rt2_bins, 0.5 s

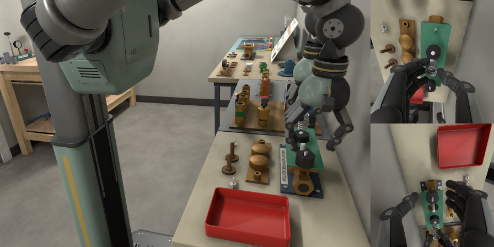R 582 -146 171, -6 1 -100, -100 0 6, 56, tips 0 -37 145, 23 36 147, 0 36 146, -23 36 147. L 582 19 169, -3 1 -100, 100 0 -3, 22, tips 0 18 145, 23 -13 145, 0 -22 147, -23 -13 145. Base. Camera 483 -725 468, -28 86 -42, 96 28 -5

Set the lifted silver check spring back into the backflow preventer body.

0 128 109 114 129 121 128 134 128 128 128 128 128 128 128 128 128 128 128 128 129 95 95 128 130 128 240 128 128 128 128 128 128 128 128 128 128 128 128 128 128 128
